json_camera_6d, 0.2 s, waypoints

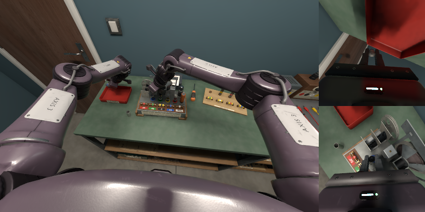R -47 -86 662, -37 31 87, 59 -65 48, 17. L -367 -160 785, -67 15 73, -9 95 -28, 17. Base. Camera 609, 0 -60 -80
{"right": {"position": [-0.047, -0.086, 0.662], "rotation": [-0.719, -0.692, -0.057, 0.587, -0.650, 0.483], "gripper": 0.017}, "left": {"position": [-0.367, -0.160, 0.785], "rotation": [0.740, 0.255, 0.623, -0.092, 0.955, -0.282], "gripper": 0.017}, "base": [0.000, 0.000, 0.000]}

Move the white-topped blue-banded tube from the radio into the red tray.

{"right": {"position": [-0.047, -0.086, 0.662], "rotation": [-0.719, -0.692, -0.058, 0.587, -0.650, 0.484], "gripper": 0.000}, "left": {"position": [-0.366, -0.160, 0.784], "rotation": [0.740, 0.255, 0.623, -0.092, 0.955, -0.282], "gripper": 0.000}, "base": [0.000, 0.000, 0.000]}
